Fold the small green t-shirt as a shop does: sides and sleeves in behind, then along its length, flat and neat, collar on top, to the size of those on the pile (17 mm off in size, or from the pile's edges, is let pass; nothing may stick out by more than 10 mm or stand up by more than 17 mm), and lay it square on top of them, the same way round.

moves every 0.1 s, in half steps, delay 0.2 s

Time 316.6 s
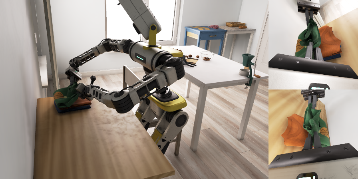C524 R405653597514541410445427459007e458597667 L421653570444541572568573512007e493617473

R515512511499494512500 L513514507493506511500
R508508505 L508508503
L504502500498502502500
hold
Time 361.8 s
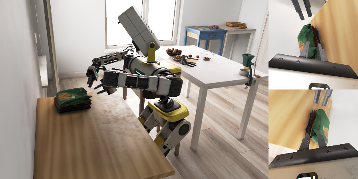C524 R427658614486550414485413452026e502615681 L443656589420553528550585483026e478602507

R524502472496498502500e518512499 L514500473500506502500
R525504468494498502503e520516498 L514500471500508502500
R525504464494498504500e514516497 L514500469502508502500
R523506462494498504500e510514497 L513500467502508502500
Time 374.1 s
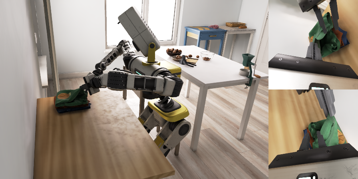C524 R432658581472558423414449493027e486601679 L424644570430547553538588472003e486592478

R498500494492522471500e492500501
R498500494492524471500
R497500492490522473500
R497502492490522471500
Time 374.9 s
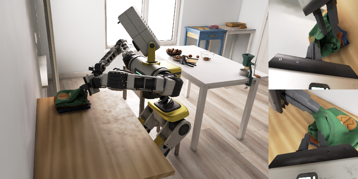C524 R431658578471559424405491529033e481600678 L424644570430547553538588472003e486592478

hold
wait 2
R498504498
R496508496500500500497
R496510494500500498497
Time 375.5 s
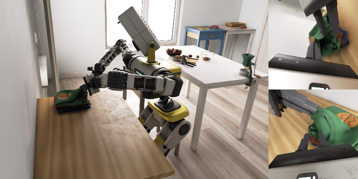C524 R431658578471559424405492530033e480601678 L424644570430547553538588472003e486592478

R495510490
R493508487
R489504485
R486502479
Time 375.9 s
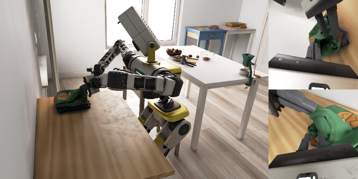C524 R430660576472559424405493530030e476602677 L424644570430547553538588472003e486592478

R486500473
R486502473
R488504477
R493508483
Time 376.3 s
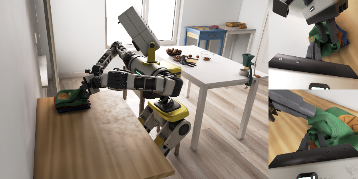C524 R427661571472559424405493530030e470606675 L424644570429547553538588472003e486592478

R493512489
R496512494
R498510496
R500508498
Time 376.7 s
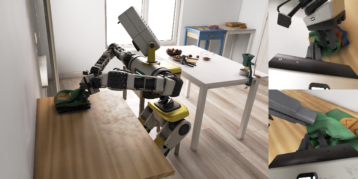C524 R425663567472559424405493530030e466608673 L424644570429547553538588472003e486592478

R500508500
hold
hold
R500500500500500500490
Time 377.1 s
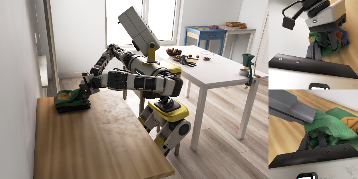C524 R425664567472559424405493530030e465609672 L424644570429547553538588472003e486592478

R500500500500500500490
hold
hold
R500500500500500500493
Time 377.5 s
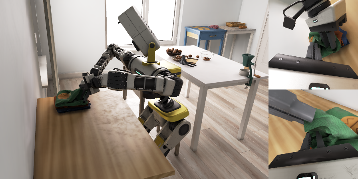C524 R425664567472559424405493530020e465609672 L424644570430547553538588472003e486592478

hold
hold
hold
R500500500500500500495
hold
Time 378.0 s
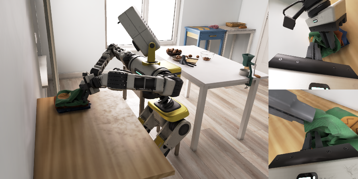C524 R425664567472559424405493530013e465609673 L424644570430547553538588472003e486592478

hold
hold
R500502498500500500495
hold
hold
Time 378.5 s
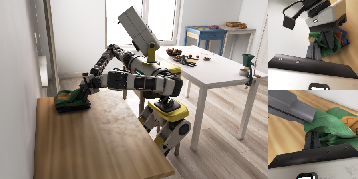C524 R425664567472559424405493530000e465609672 L424644570430547553538588472003e486592478

hold
R500500500
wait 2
R502498502
R502498506
R505496510
R507494511
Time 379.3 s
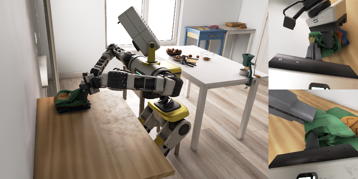C524 R425664568472559424405493530000e466608673 L424644570430547553538588472003e486592478

R507492517
R510490523
R512488529
R517486535500500502510
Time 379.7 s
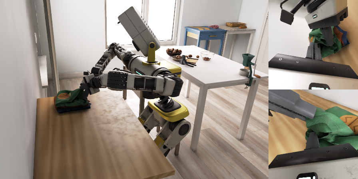C524 R426663571472559424405493530000e471605675 L424644570430547553538588472003e486592478

R517484539500494506509
R515482539501486510512
R515480537501484514500
R515478535501482516506
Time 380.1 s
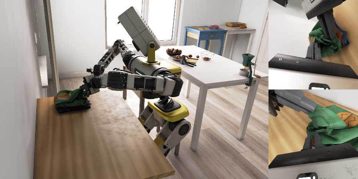C524 R430659579472558424404490528009e482599678 L424644570430547553538588472003e486592478

R515480531501484514500
R510484525501488510500
R507490513500492506500
hold
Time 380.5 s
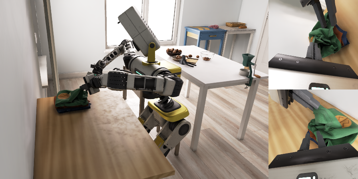C524 R433655586475556421403480517024e494602680 L424644570430547553538588472003e486592478

hold
hold
R495496508504498496500
R491492517507496493503
